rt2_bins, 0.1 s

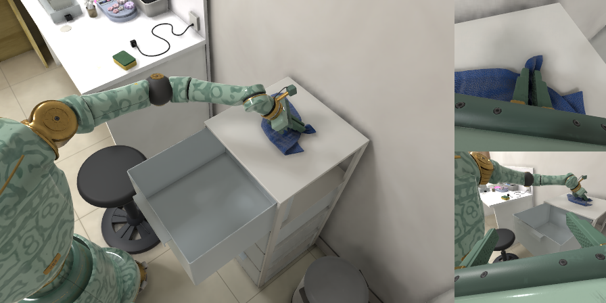R 449 -51 1057, -34 94 -8, 91 35 22, 110. L 638 677 899, 69 34 -64, 43 -90 -2, 7. Camera 716 -85 1738, -24 55 -80, 91 41 0

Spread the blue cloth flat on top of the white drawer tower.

0 128 128 128 128 128 128 0 126 128 136 129 126 128 236
